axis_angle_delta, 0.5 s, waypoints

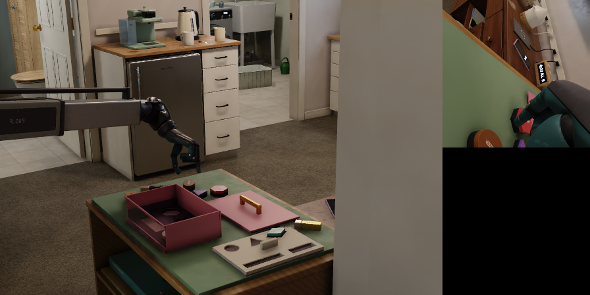R 835 88 874, -25 -32 -91, 71 -70 5, 29, tips 15 14 122, 15 81 123, 6 36 87, -8 32 78, -18 32 70. Base. Camera -358 -1411 1554, 63 71 -30, 74 -67 -3

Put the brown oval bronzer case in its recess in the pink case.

position: 0.0 0.5 0.0; rotation: -0.46 0.89 0.00 0.7; gripper: 2.9; thumb: 0.0 0.0 0.0; index: -0.1 0.0 0.0; middle: 0.0 0.0 0.0; ring: 0.0 0.0 0.0; little: 0.0 0.0 0.1
base: 0.0 0.0 0.0
